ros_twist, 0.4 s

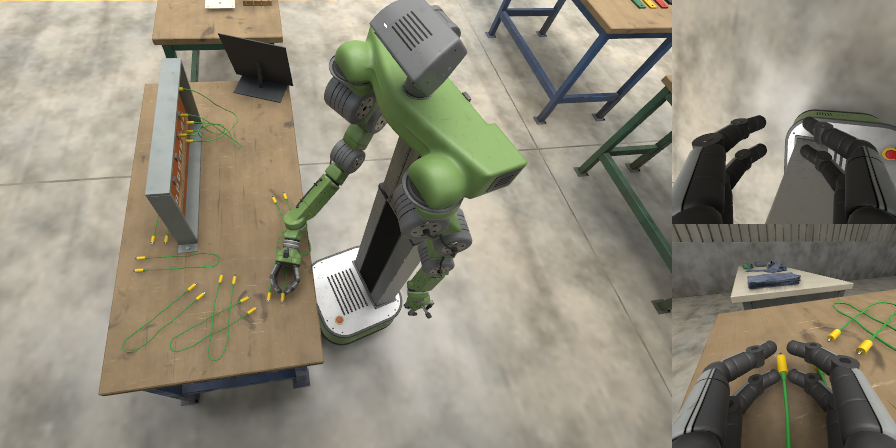R 404 80 869, 50 81 -31, 85 -53 0, 10, tips 18 -15 145, 18 11 144, -18 12 144, -18 -13 144. L -148 275 571, -27 11 -96, 96 1 -27, 40, tips 18 28 147, 18 -28 147, -18 -28 147, -18 28 147. Base. Camera 493 506 2112, -26 -42 -87, -91 40 8

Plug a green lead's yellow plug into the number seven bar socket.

right_twist: {linear: {x: 0.000, y: 0.001, z: -0.004}, angular: {x: 0.00, y: 0.00, z: 0.00}}
right_gripper: {position: 0.022}
right_thumb: {thumb_x: 0.000, thumb_y: -0.009, thumb_z: 0.003}
right_index: {index_x: 0.000, index_y: 0.016, index_z: 0.005}
right_middle: {middle_x: 0.000, middle_y: 0.019, middle_z: 0.006}
right_ring: {ring_x: 0.000, ring_y: -0.013, ring_z: 0.006}
left_twist: {linear: {x: 0.000, y: 0.000, z: 0.000}, angular: {x: 0.00, y: 0.00, z: 0.00}}
left_gripper: {position: 0.040}
left_thumb: {thumb_x: 0.000, thumb_y: 0.000, thumb_z: 0.000}
left_index: {index_x: 0.000, index_y: 0.000, index_z: 0.000}
left_middle: {middle_x: 0.000, middle_y: 0.000, middle_z: 0.000}
left_ring: {ring_x: 0.000, ring_y: 0.000, ring_z: 0.000}
cmd_vel: {linear: {x: 0.000, y: 0.000}, angular: {z: 0.000}}
